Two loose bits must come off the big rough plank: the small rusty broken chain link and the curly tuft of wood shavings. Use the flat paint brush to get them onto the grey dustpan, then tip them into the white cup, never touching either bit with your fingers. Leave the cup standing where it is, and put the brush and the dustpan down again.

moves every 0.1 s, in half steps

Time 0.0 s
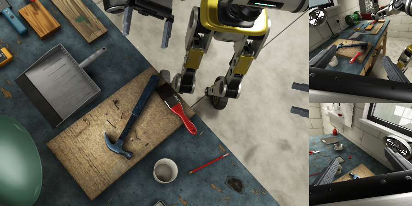C568 R524718375489521403409459502110e504771445 L644754356407522528535541584110e727778395

hold
hold
R503502498
R509504491503498500500
R512504486506496501500
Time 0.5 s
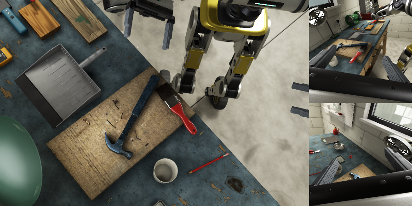C568 R526718374490522403409458500110e503770445 L644754356407522528535541584110e727778395

R516508481507496500500
R521512478507496500500
R524516476510496500500e492476503
R525522473512496499500e494474499
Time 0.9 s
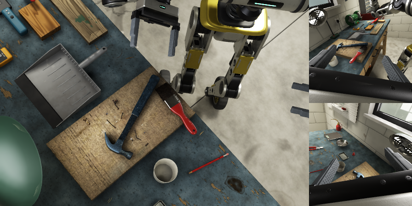C568 R530721369492529405409458495110e502765447 L644754356407522528535541584110e727778395

R524528471513496498500e493470507
R523536470516498499500e492462510
R518544470519500496500e492458513
R512550472521502495500e493458515
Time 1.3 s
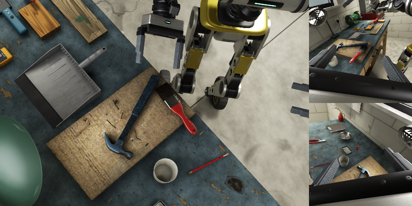C568 R535730362494542409408462489110e500757449 L644754356407522528535541584110e727778395

R504558475521504495500e495454521
R496564481523508494500e494456523
R486572488523512491500e498456526
R475576493525516490500e501456529
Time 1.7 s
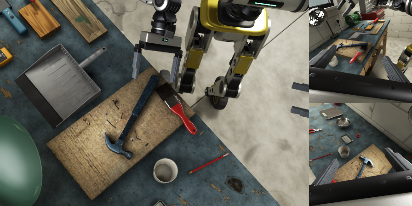C568 R533745358490557419406469490110e499747454 L644754356407522528535541584110e727778395

R462582502524520488500e502456530
R452580512522524487500e505456538
R438584524522528487500e508456543
R434586534522530487500e511456541
